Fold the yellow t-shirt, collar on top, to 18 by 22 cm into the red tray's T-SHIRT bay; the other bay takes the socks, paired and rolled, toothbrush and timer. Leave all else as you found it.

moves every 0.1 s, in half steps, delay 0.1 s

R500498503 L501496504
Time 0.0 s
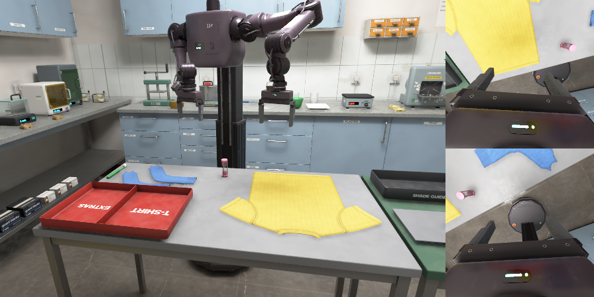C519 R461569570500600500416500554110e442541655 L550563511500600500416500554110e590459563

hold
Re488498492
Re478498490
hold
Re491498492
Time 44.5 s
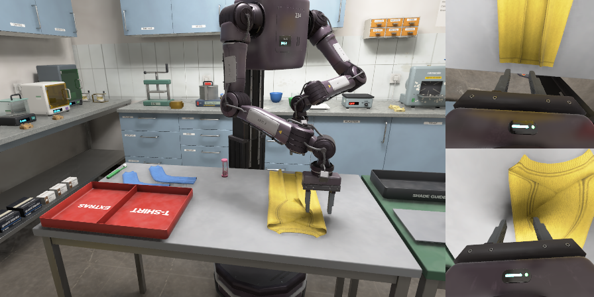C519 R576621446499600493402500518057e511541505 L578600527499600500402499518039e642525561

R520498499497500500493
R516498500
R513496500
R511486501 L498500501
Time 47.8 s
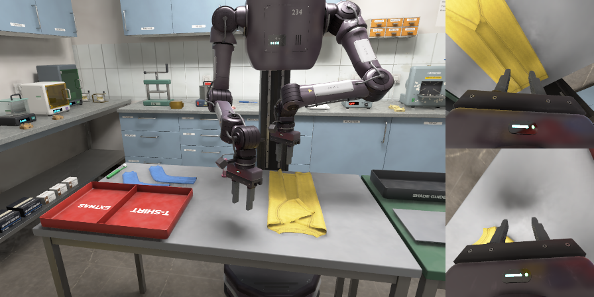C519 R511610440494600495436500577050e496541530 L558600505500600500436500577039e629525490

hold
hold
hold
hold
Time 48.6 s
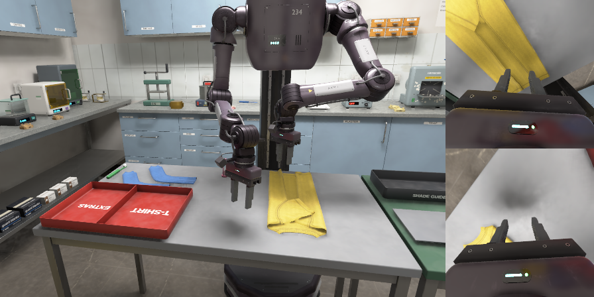C519 R512609442494600494432500573050e496542533 L560600505500600500438500579039e632523488

R515494530502480499500 L519502507500512503500e519482489
R516494531502478499500 L522502507498512501500e522484492
R518494537502476499500 L525502508498512501500e526486496
R520492538502474499500 L525504510501514502500
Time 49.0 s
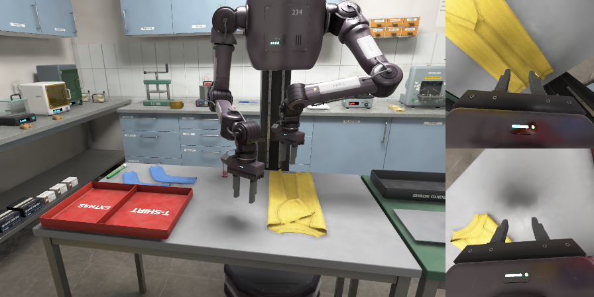C519 R515608449496600495421500562048e496542538 L564601507498600500446499584039e637519487

R521492540502472499500 L526504509501516502500
R522492541500472497500 L526504509500516503500
R522494544500470497500 L526504509500516503500
R522494544502468499500 L526504509500516503500
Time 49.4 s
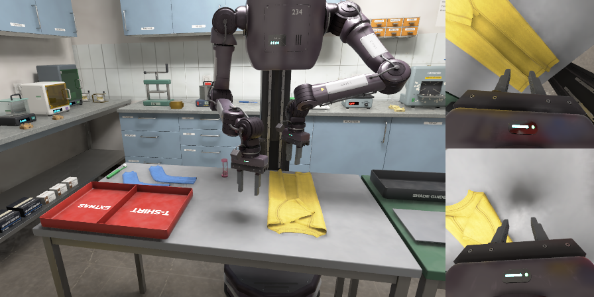C519 R520607458499600495410501543047e497542546 L570602508497600500456498590039e644517488

R523494546502468499497 L526504509500516503500
R522494547502468499500 L526504509500516503503
R522494547502468499500 L525504510500518503500
R525494547502466499500 L525506510500518503500
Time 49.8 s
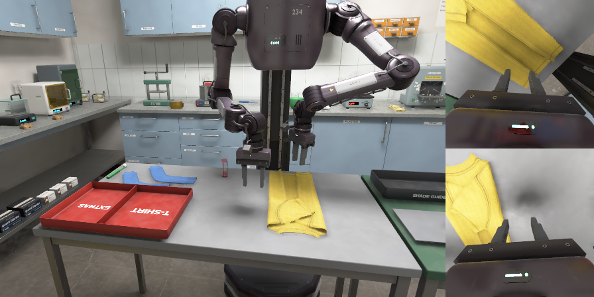C519 R525606468501600496402502519047e496542553 L575603510494600501468497595039e651514489

R525494547502466499500 L522506510500516503500
R523496549502468499500 L522504510498514501500
R523496546502468499500 L519504510498514501500
R522496544502468499500 L516506510500514503500
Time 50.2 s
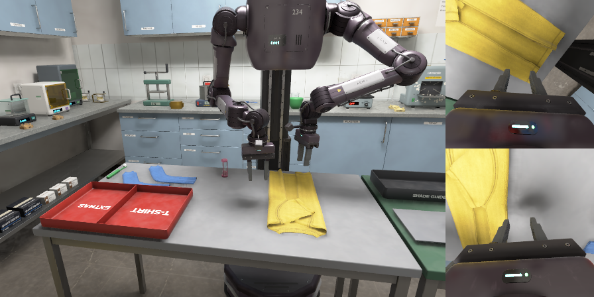C519 R531605478503600497400503493044e494540558 L581604512493600501480497598042e656511491

R522496544500468497500 L513506510500514503500
R521498543500470497497 L512506511498514501500
R519498541502472499500 L508506509498512501500
R520498538502472499500 L505504509498510501500
